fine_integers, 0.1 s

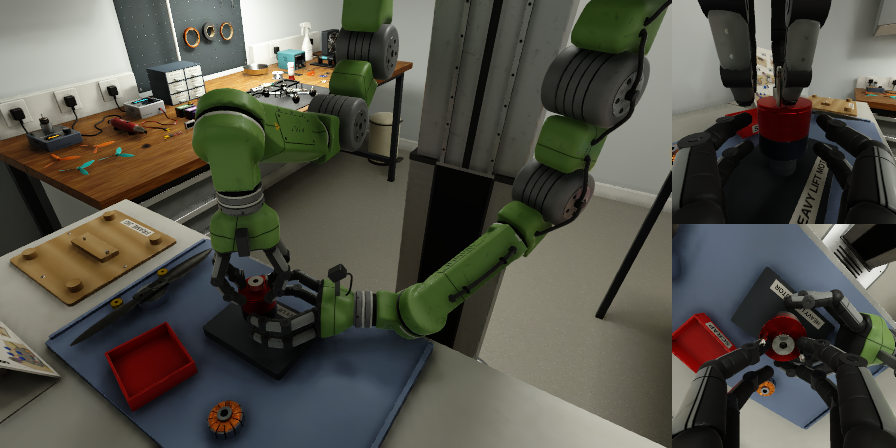R 483 -139 132, -1 0 -100, -66 75 0, 27, tips 18 -22 147, 18 22 147, -18 21 147, -18 -21 146. L 465 -146 75, 51 -86 0, -86 -51 0, 71, tips 19 44 147, 18 -44 147, -18 -44 147, -18 44 147. Base. Camera 784 212 549, -69 -46 -56, -56 83 0
48303,-13912,13234,11140,-29311,17,2724,1841,-2160,14654,1842,2164,14683,-1842,2109,14664,-1842,-2060,14633,46546,-14565,7544,15954,-9034,15943,7141,1881,4366,14695,1842,-4375,14657,-1842,-4426,14668,-1842,4405,14659,0,0,0

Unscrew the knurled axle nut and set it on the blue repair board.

48694,-14705,13260,3309,-31171,-13,2678,1885,-2160,14650,1842,2147,14676,-1842,2125,14605,-1842,-2082,14617,46556,-14589,7538,15955,-9041,15941,7230,1879,4364,14700,1842,-4412,14658,-1842,-4489,14666,-1842,4459,14651,2,2,1
